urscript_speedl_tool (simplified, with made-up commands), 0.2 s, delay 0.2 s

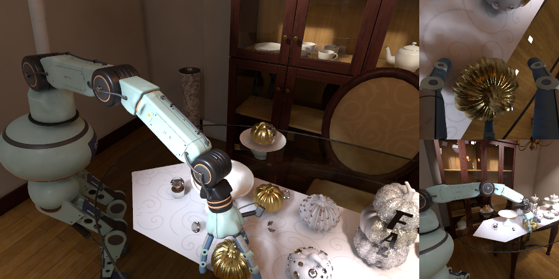R 60 639 440, 23 92 -32, -44 -20 -88, 142, tips 0 -82 147, 72 41 147, -71 41 147. Camera 679, 0 54 84, 100 0 0

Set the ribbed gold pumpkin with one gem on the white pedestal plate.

speedl(in_tool([0.000, 0.000, 0.000, 0.00, 0.00, 0.00]), a=5)
rq_move(45)
set_thumb([0.000, 0.021, -0.002])
set_index([-0.032, -0.014, -0.001])
set_middle([0.029, -0.013, -0.001])
